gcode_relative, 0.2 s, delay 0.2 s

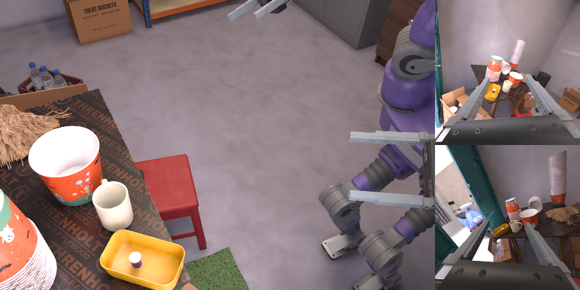R 387 -335 339, 94 34 -7, 29 -87 -41, 80. L 487 183 380, 81 -58 -7, -52 -77 38, 80. Camera 849 449 851, -30 -61 -73, -89 45 -1

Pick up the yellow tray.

T1 G91 G1 X11.0 Y12.6 Z-6.8 A-1.8 B0.9 C1.0 S73.0
T2 G91 G1 X0.0 Y0.1 Z0.0
